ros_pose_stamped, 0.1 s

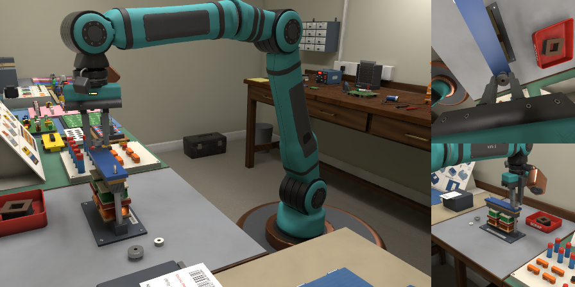R 794 -98 157, 0 0 -100, 90 -43 0, 25. Base. Camera 1139 605 390, -68 -67 -31, -70 71 1
pose: {position: {x: 0.7936, y: -0.0977, z: 0.1567}, orientation: {x: 0.846, y: 0.533, z: 0.000, w: 0.002}}
gripper: {position: 0.0249}
base: {forward: 0.0000, left: 0.0000, turn_left: 0.000}

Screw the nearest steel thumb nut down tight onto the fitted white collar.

pose: {position: {x: 0.7941, y: -0.0974, z: 0.1564}, orientation: {x: 0.850, y: 0.527, z: 0.000, w: 0.001}}
gripper: {position: 0.0389}
